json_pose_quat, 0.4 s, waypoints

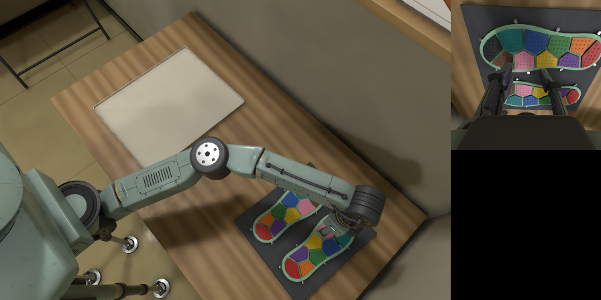R 712 -438 84, 0 0 -100, -100 4 0, 52. Base. Camera 390 -355 962, 27 30 -91, 75 -66 0
{"arm": {"position": [0.712, -0.438, 0.084], "rotation": [0.001, -0.692, 0.722, -0.001], "gripper": 0.052}, "base": [0.000, 0.000, 0.000]}

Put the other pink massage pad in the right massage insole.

{"arm": {"position": [0.692, -0.393, 0.148], "rotation": [0.000, -0.692, 0.722, -0.001], "gripper": 0.094}}
